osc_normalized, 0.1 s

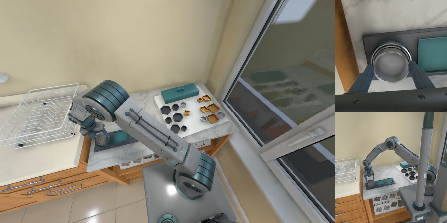R 433 460 76, 0 0 -100, 0 -100 0, 67. Base. Head -15 51. Camera -2 130 735, 61 -17 -77, -26 -96 0

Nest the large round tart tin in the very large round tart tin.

[0.001, 0.000, -0.033, 0.000, 0.000, 0.000, -0.15, 0.000, 0.000, 0.000, 0.000, 0.000]
